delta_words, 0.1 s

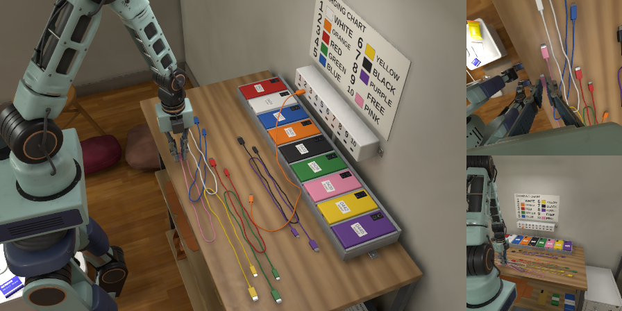R -166 1032 1026, 1 100 0, 96 -1 27, 11. Base. Camera 1087, -1 71 70, 100 1 0

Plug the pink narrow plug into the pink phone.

R right 33 up 29 near 20 cw 8 close 11 B500500500
